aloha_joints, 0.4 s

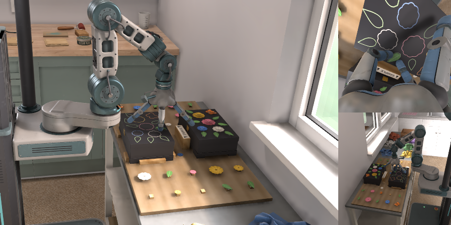R joints 19 -27 -10 144 0 46 -68, 437 -26 116, 0 0 -100, 24 97 0, 18, tips 0 -19 158, 120 0 141, 0 18 157, -123 0 139. Torso joints 536. Base. Camera 46 -1431 837, 26 87 -42, 96 -25 7
[0.334, -0.465, -0.168, 2.513, 0.002, 0.796, -1.195, 0.11, 0.000, -0.019, 0.158, 0.120, 0.000, 0.141, 0.000, 0.018, 0.157, -0.123, 0.000, 0.139, 0.536, 0.000, 0.000, 0.000]

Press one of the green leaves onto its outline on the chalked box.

[0.334, -0.465, -0.166, 2.513, 0.002, 0.794, -1.196, 0.17, 0.000, -0.022, 0.158, 0.124, 0.000, 0.138, 0.000, 0.024, 0.158, -0.124, 0.000, 0.138, 0.535, 0.000, 0.000, 0.001]
